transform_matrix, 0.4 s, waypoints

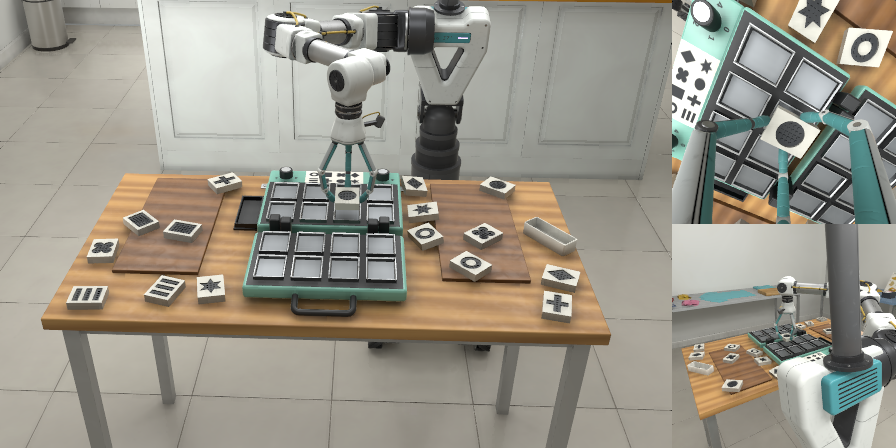R 699 -274 89, 0 0 -100, 100 0 0, 55, tips 0 -30 197, 32 16 199, -31 17 199. Base. Camera 2240 -231 976, -85 -4 -53, -5 100 0
matrix: -0.003 1.000 -0.002 0.699 1.000 0.003 -0.004 -0.274 -0.004 -0.002 -1.000 0.089; gripper: 0.055; thumb: 0.000 -0.030 0.197; index: 0.032 0.016 0.199; middle: -0.031 0.017 0.199
base: 0.000 0.000 0.000

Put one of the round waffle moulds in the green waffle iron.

matrix: -0.004 1.000 0.005 0.699 1.000 0.004 0.006 -0.274 0.006 0.005 -1.000 0.083; gripper: 0.040; thumb: 0.000 -0.022 0.196; index: 0.009 0.010 0.194; middle: -0.010 0.009 0.194
